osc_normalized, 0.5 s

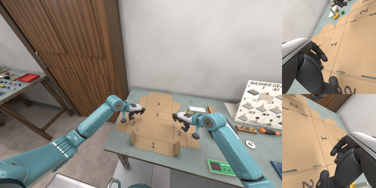R 493 -136 82, 5 5 -100, 71 70 7, 26, tips 16 18 106, 16 76 108, 6 44 74. L 493 129 82, 5 -5 -100, -71 70 -6, 26, tips 16 -18 107, 17 -76 107, 6 -44 74. Base. Head 13 42. Camera 129 19 632, 72 17 -67, 23 -97 0

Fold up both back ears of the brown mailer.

[0.529, -0.315, -0.288, 0.003, 0.003, 0.132, 0.44, 0.000, 0.000, 0.000, 0.000, 0.000, 0.000, 0.000, 0.000, 0.000, 0.530, 0.313, -0.288, 0.001, -0.002, -0.140, 0.45, 0.000, 0.000, 0.000, 0.000, 0.000, 0.000, 0.000, 0.000, 0.000, 0.000, 0.000, 0.000, 0.000, 0.000]
